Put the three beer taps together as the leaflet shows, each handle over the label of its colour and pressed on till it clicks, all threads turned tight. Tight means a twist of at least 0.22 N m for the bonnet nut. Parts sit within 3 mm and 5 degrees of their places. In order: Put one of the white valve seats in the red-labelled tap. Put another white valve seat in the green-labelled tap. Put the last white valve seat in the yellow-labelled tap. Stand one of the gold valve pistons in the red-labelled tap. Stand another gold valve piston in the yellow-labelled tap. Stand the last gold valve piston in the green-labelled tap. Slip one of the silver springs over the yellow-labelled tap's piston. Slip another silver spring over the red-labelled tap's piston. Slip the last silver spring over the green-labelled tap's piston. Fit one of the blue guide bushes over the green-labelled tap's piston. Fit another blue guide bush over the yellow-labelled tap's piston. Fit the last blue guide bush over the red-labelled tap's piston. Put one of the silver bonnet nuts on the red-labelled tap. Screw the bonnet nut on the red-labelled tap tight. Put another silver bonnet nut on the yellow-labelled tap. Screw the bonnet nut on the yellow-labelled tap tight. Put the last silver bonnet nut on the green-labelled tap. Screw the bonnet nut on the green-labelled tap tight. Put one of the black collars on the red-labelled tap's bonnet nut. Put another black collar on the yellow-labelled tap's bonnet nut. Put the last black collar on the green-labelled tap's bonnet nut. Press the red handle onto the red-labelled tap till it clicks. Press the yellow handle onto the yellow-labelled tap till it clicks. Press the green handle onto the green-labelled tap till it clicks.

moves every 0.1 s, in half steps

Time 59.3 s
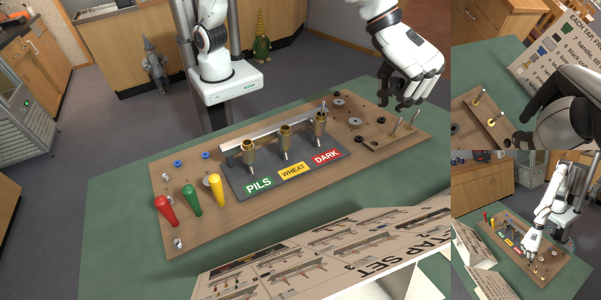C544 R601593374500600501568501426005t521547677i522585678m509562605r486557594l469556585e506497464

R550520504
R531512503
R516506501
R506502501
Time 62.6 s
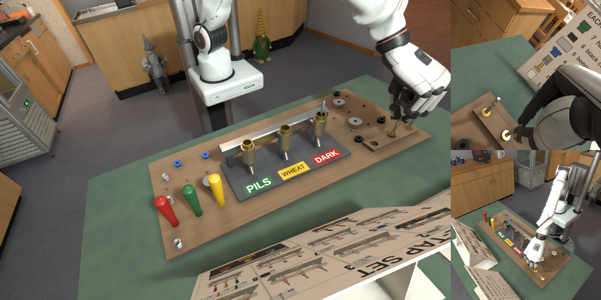C544 R610603374501600500567499426000t521555677i523579678m509563595r486558585l470557577e512502461

R487430499
R471414496
R452410494
R435416492
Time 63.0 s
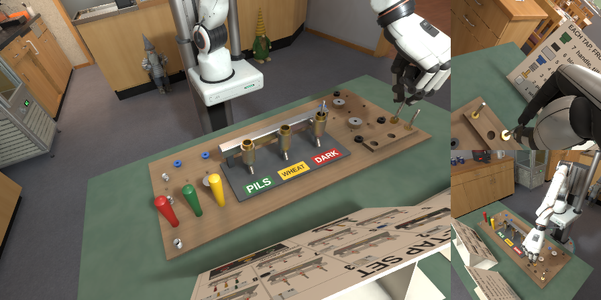C544 R604586373502600499567498426000t521555677i523579678m509563594r486559584l469558576e506497465

R422426488
R411436487
R407442487
R403448486
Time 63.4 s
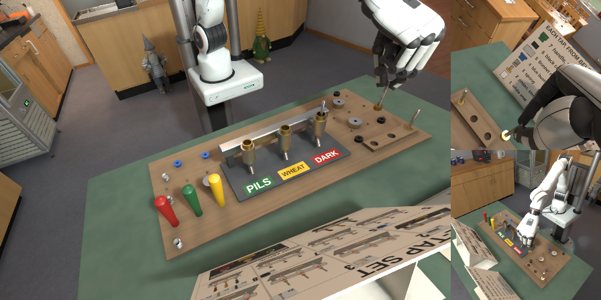C544 R589574371502600499568498426000t521555677i523579678m509563594r486559584l469558576e495491471

R401454485
R399458485
R397460486
R395464486
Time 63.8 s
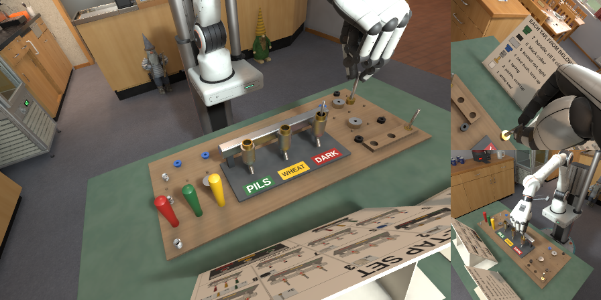C544 R565563367502600499568498426000t521555677i523579678m509563594r486559584l469558576e485487477

R394468484
R392474484
R392486484
R399506485
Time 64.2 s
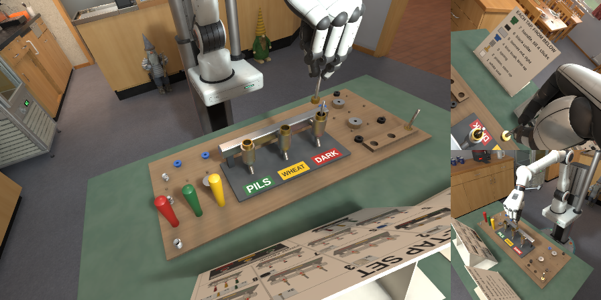C544 R542558363502600499568498426000t521555677i523579678m509563594r486559584l469558576e479486481

R411526487
R437544491
R464550495
R485540499
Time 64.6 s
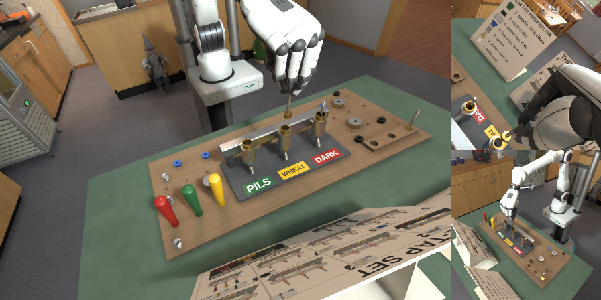C544 R528566361502600500568498426000t521555677i523579678m509563594r486559584l469558576e477486481

R494524501
hold
hold
R498498502
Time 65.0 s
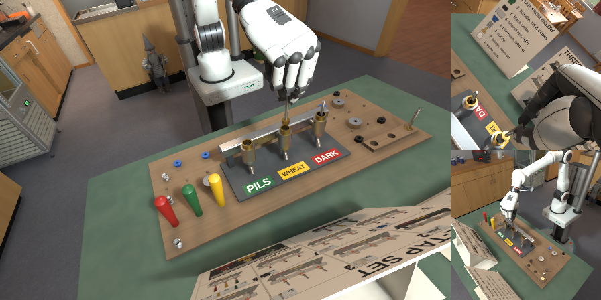C544 R528569361501600500568499426000t521555677i523579678m509563594r486559584l469558576e477486480

hold
hold
R498502502
R500506502
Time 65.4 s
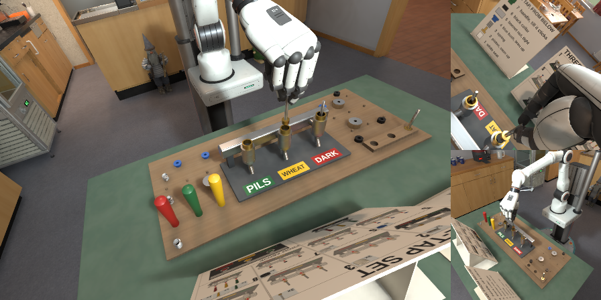C544 R528569361501600500568499426000t521555677i523579678m509563594r486559584l469558576e477486480

R500516502
R498522502
R498520502
R498512502
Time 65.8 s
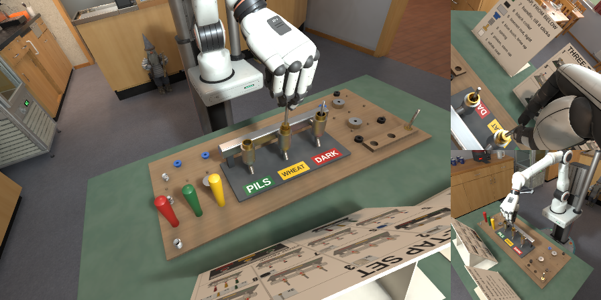C544 R528574361501600500568499426000t521555677i523579678m509563594r486559584l469558576e478486480

hold
R498500500
hold
hold
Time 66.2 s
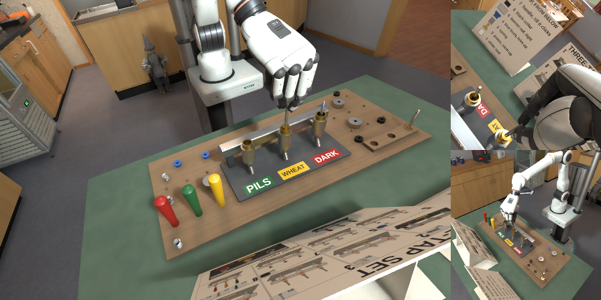C544 R528575361501600500568499426000t521555677i523579678m509563594r486559584l469558576e478486479

R498508502
R498518502
R498528502
R498532502t502505499i500495499r499501499
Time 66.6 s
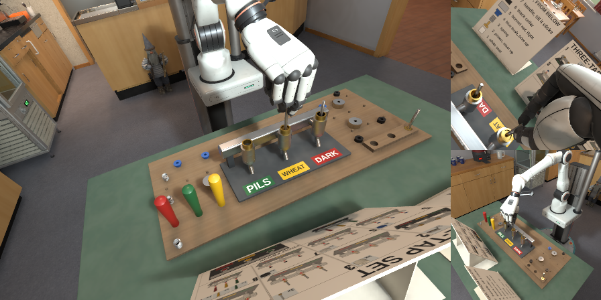C544 R528578361501600500567499426000t521555677i523579678m509563594r486559584l469558576e478486478

R498526502
R498514502t501504499i500496499
R498504502t500502499i500499499r501500500
Rt499500500i500500499r501499501
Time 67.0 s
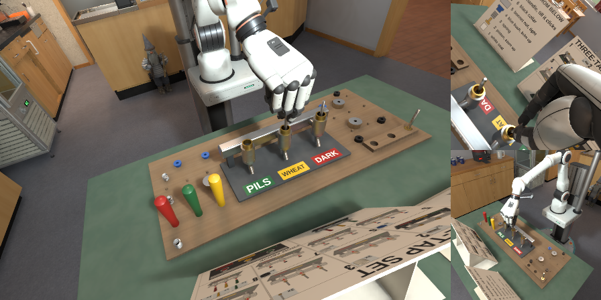C544 R528583361501600500568499426000t522554677i523580678m509563594r486559584l469558576e478487477

Rt500499500i500501500
Rt500498500i500502500
Rt500498500i500503500
Rt500496500i499505500
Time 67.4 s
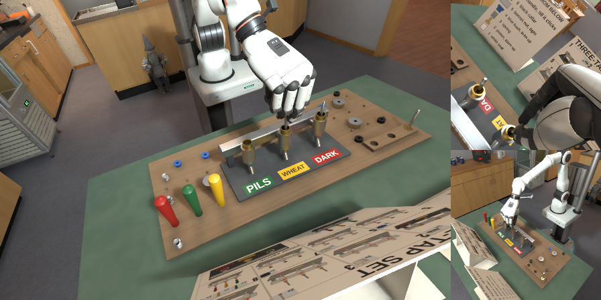C544 R528583361501600500567499426000t521552677i523581678m509563594r487558585l469558576e478487477

Rt500496500i499503500m500500502r500500501l500499501
Rm500498505r499499503l501498504
Ri500501500m500498506l501498504
Rm500498506r500500503l501498504
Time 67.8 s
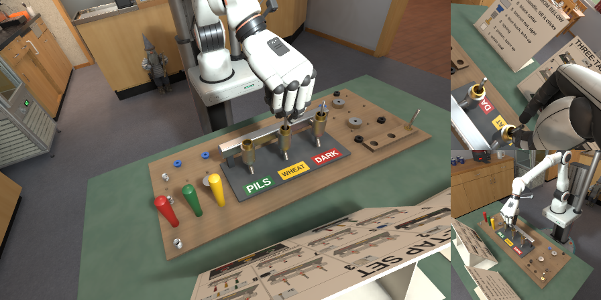C544 R528583361501600500567499426004t521548677i522585678m509561599r486558587l470556579e478487477

Rm500499504r500500503l501499503
Rm500500503r500500503
Rm499501503r500500503l500500502
Rr500500503l500500502
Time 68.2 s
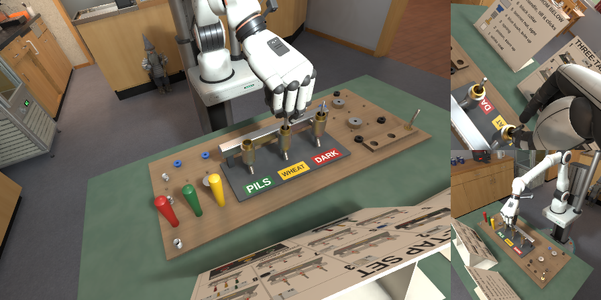C544 R528583361501600500567499426004t521548677i522585678m509561603r486558591l470555582e478487477

Rr500500503l500500502
R498488500m500501501
R500474502l500501501
R509454504
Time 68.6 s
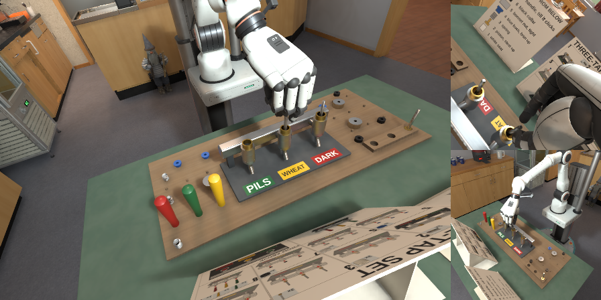C544 R528580361501600500567499426004t521548677i522585678m509562605r486558594l470555584e478486478

R526444507
R558456512
R588480520
R601502523
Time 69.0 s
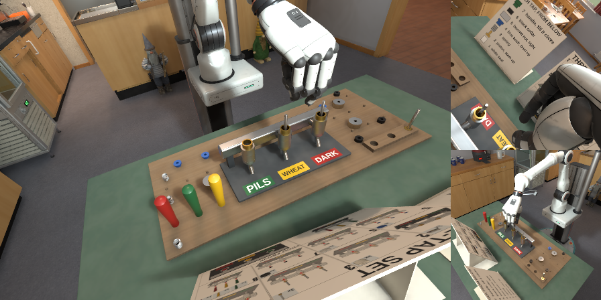C544 R540572363501600500567499426004t521548677i522585678m509562605r486558594l470556585e480486480

R603514521
R603522521
R603524523
R599524524
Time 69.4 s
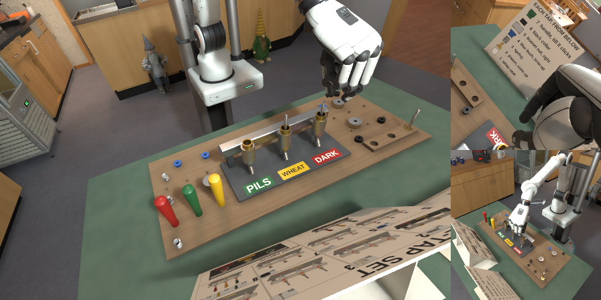C544 R563576368500600500567500426004t521548677i522585678m509562605r486558594l470556585e486488476

R599526522
R601524521
R601524521
R601524521
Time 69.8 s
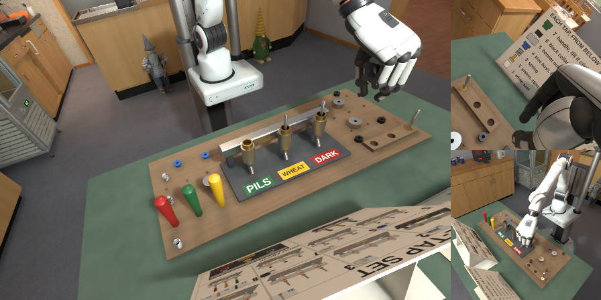C544 R585582372500600500567500426004t521548677i522585678m509562605r486558594l470556585e495491471

R601526521
R601524521
R599524522
R597524522
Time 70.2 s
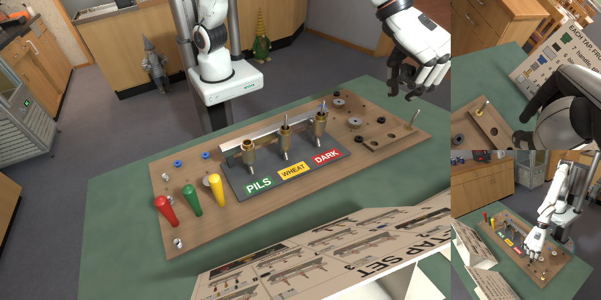C544 R607588377500600501567500426004t521548677i522585678m509562605r486558594l470556585e508497466

R590526519
R571530515
R549532510
R524526505
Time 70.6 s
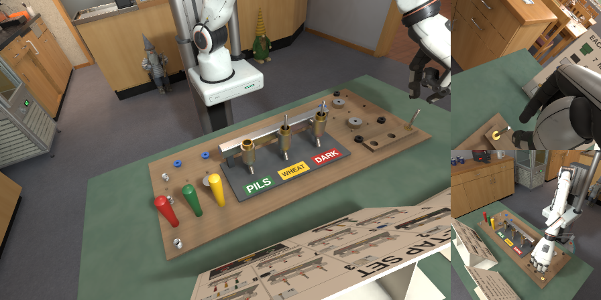C544 R624594381500600500568500426004t521548677i522585678m509562605r486558594l470556585e518505463

R506518501
R498508500
hold
hold
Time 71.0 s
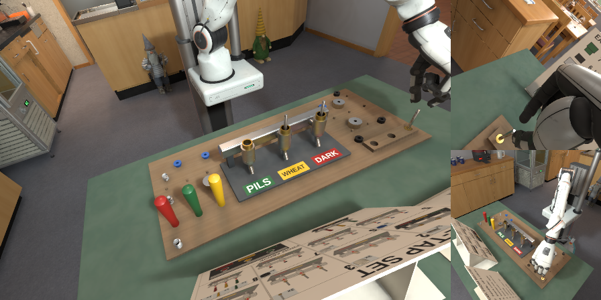C544 R625597381501600500568499426004t521548677i522585678m509562605r486558594l470556585e519505462

hold
R496506501
R496518501
R498532500
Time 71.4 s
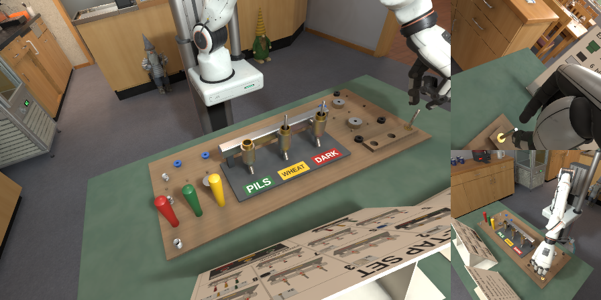C544 R625600380501600500568499426004t521548677i522585678m509562605r486558594l470556585e519506462

R498536500
R496530501
R496516501
R498504500
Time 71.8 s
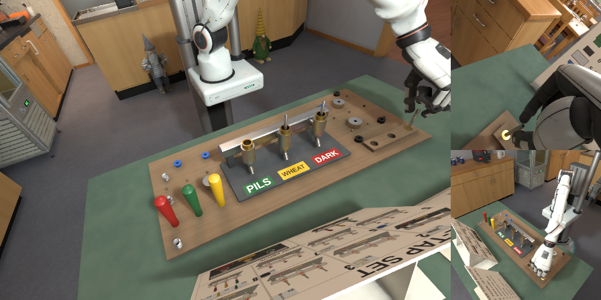C544 R625606380501600500568499426004t521548677i522585678m509562605r486558594l470556585e520507461

hold
hold
Rt500504500i500498500
Rt500506500i500496500
Rt500506500i500495500
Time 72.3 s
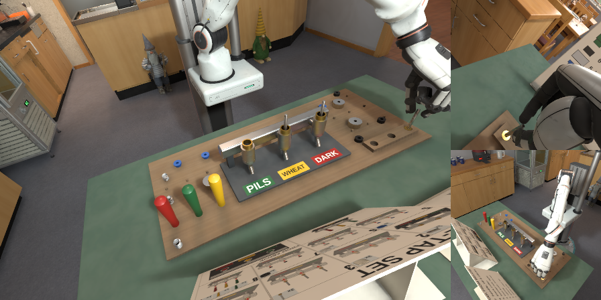C544 R625606380501600500568499426000t521551677i522584678m509562605r486558594l470556585e521507461

Rt500506500i500495500
Rt500505500i500495500
Rt500502499i500498499
Rt501505498i501495498m500500497r500500497l501500497
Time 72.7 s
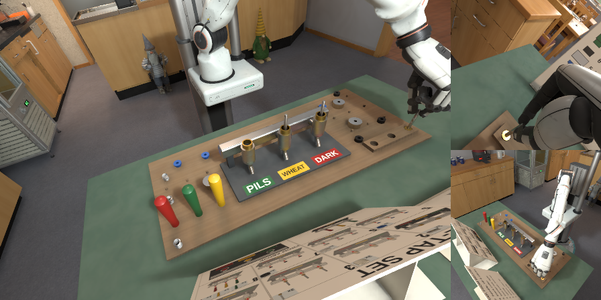C544 R625606380501600500568499426000t521555678i523580679m509562605r486558594l470556585e521507461

Rm500499495r500500496
Rt501507498i501494498m500500495r500500496l501501496
Rm500500495r500500496l501501496
Rm500500496r500500496
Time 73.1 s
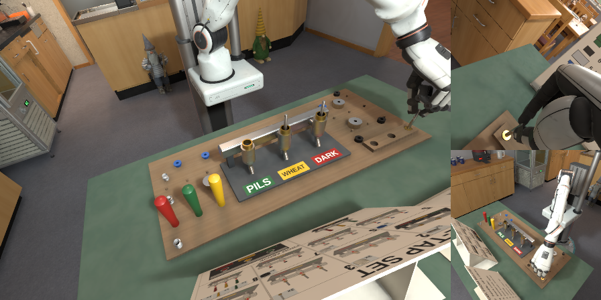C544 R625606380501600500568499426000t521555677i523580678m509562600r486558590l470556581e521507461

Rm500500496r500500496l500500497
Rm500500496r499501497l500501497
R497494503
R497486503i501495499r499502498l500501499
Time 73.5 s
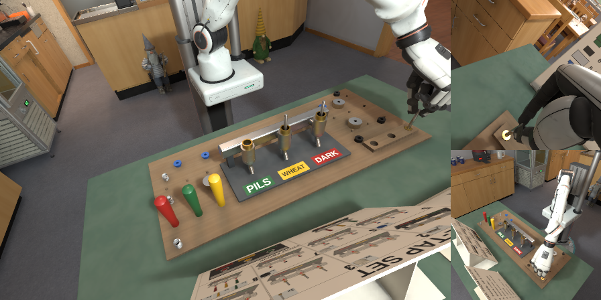C544 R625606380501600500568499426000t521555677i523580678m509562595r486558585l470558576e520507461

R496474501
R481462496
R461454492
R435454485
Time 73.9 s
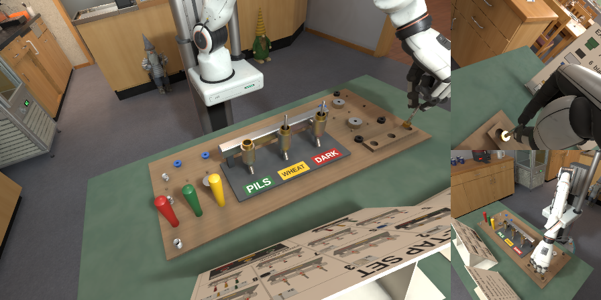C544 R621599380501600500568499426000t521555677i523580678m509562595r485559584l469558576e517504463

R418456481
R409456479
R410456481
R408456481
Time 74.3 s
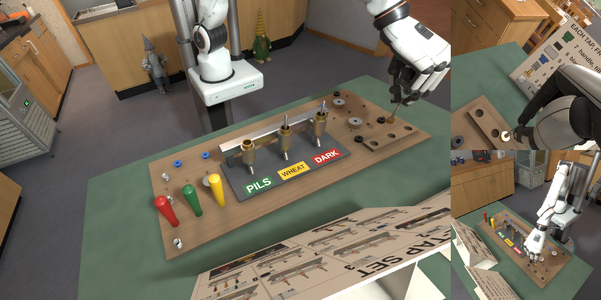C544 R605591375502600499568498426000t521555677i523580678m509562595r485559584l469558576e505496466

R407456479
R407456479
R409456479
R410456481
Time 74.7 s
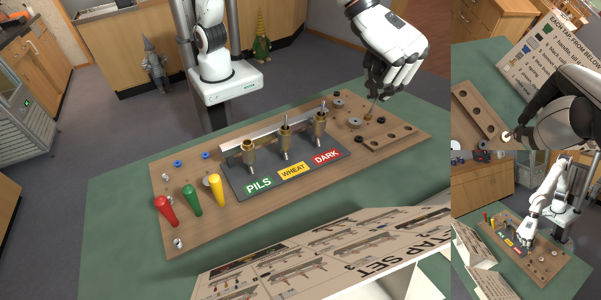C544 R586582371502600499568498426000t521555677i523580678m509562595r485559584l469558576e494491471

R410458481
R407458479
R407456479
R407456479
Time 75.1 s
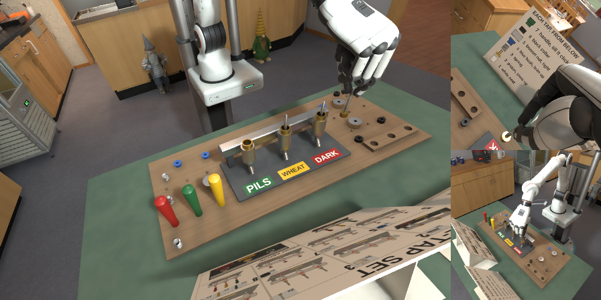C544 R564572366502600499568498426000t521555677i523580679m509562595r485559584l469558576e486488475

R407456479
R407456479
R407458479
R407460479
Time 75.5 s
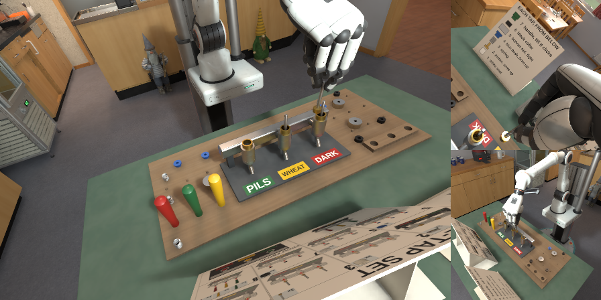C544 R547564362502600499568498426000t521555677i523580679m509562595r485559584l469558576e481487478

R407464479
R405466478
R401472478
R401486478
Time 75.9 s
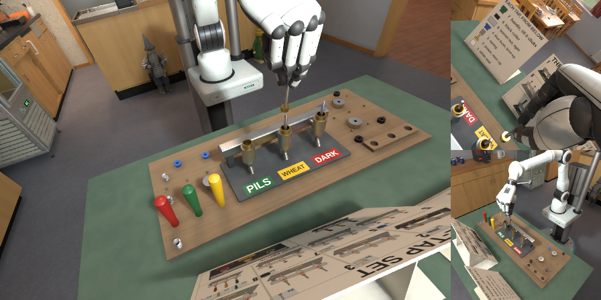C544 R524556356502600499568498426000t521555677i523580679m509562595r485559584l469558576e477486479

R405500478t502506498i500494498
R414524480
R427542483
R453554490
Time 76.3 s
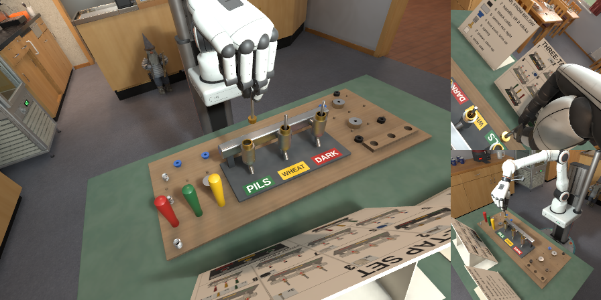C544 R507559352502600499568498426000t522555677i523580678m509562595r485559584l469558576e474487475

R477552497
R492536502
R497520503
R498508502
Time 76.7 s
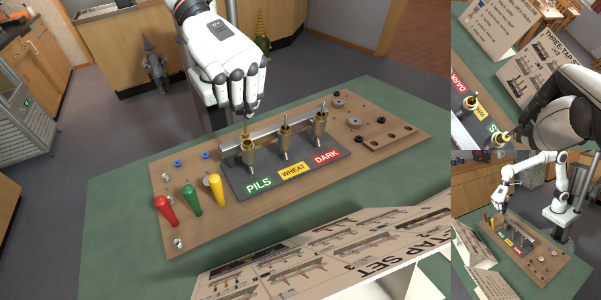C544 R502569351501600500568499426000t522555677i523580678m509562595r485559584l469558576e474487473

hold
hold
hold
hold
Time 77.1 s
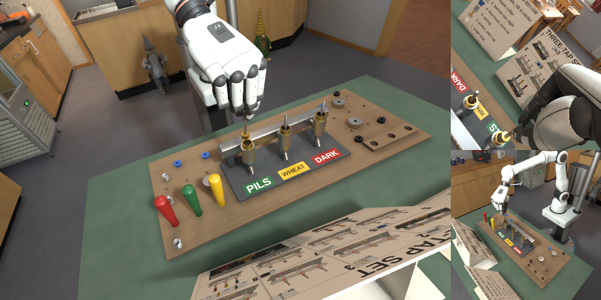C544 R502569351501600500568499426000t522555677i523580678m509562595r485559584l469558576e474487473

hold
R500498502
hold
R500498502
hold
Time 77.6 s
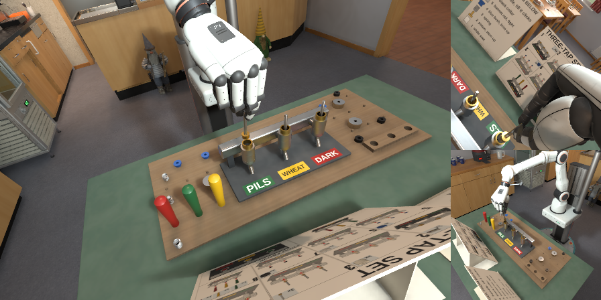C544 R502569351501600499568499426000t522555677i523580678m509562595r485559584l469558576e474487473

hold
R502500500
R503506497
R504516499
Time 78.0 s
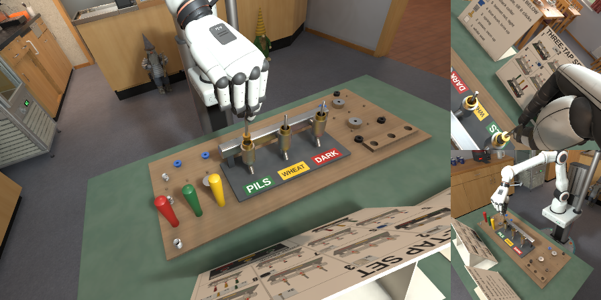C544 R503571350501600499568499426000t522555677i523580678m509562595r485559584l469558576e474488473

R500522502
R498520502
R498512500
hold
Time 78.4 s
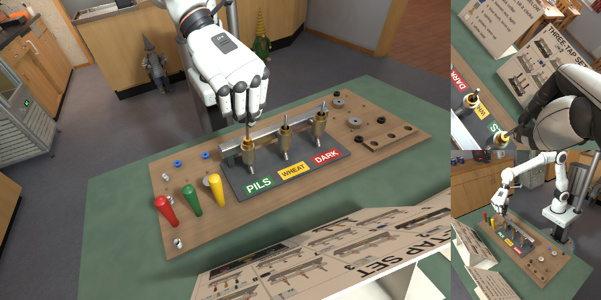C544 R503574350501600499568499426000t522555677i523580678m509562595r485559584l469558576e474488472

hold
hold
Rt500505499i501494498
hold
R498496502
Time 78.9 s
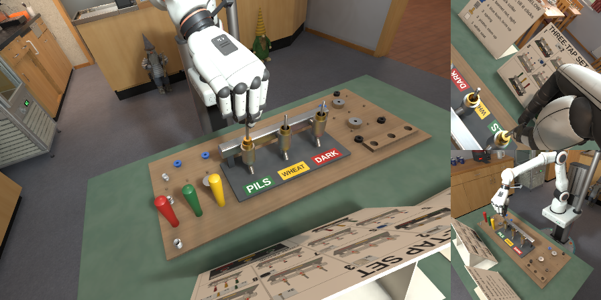C544 R503574350501600499568499426000t522555677i523579678m509562595r485559584l469558576e474488472

R499492504
R493492508492500493500
R488494509485500487500
R487496507
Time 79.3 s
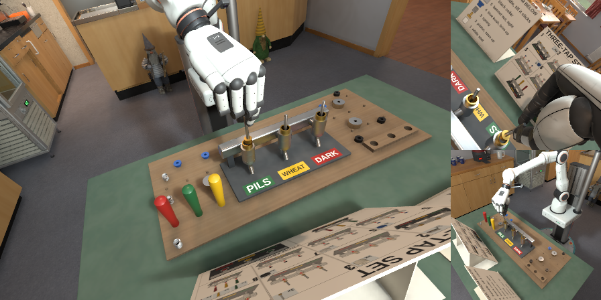C544 R502573351505600494567492427000t522554677i523579678m509562595r485559584l469558576e473487475

hold
hold
hold
R504496499505500503500
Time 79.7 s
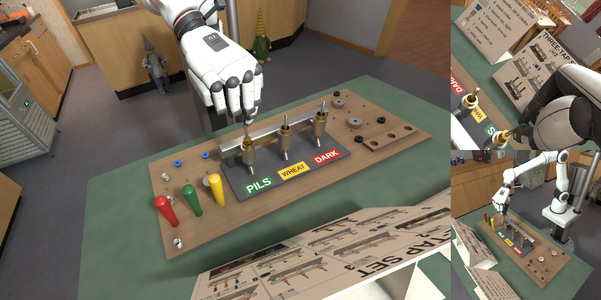C544 R501573351507600493567490427000t522554677i523579678m509562595r485559584l469558576e473487476

R506496499510500508500
R504500499
R500500500503500503500
R498502502
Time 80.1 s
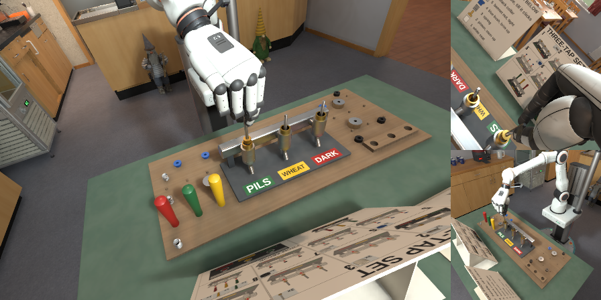C544 R502574351503600498567496426000t522554677i523579678m509562595r485559584l469558576e473487473

R500504502
R500506502
R498506502
hold
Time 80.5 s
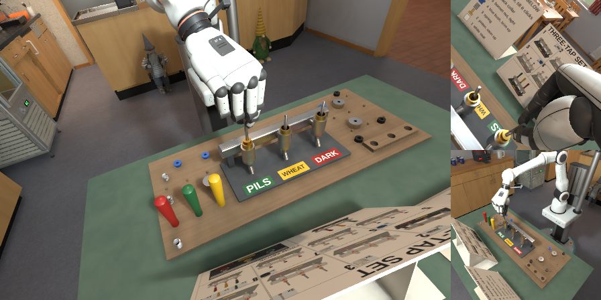C544 R502575351502600498568497426000t522554677i523579678m509562595r485559584l469558576e473488473

hold
R500498502
hold
R500500502
R498508502
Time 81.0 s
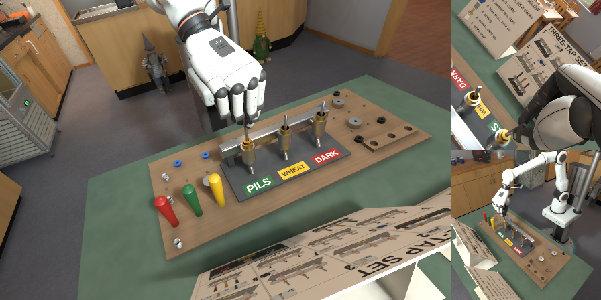C544 R502575351502600498567497426000t522554677i523579678m509562595r485559584l469558576e473488473

R500518502
R500528502
R500532502
R500526502
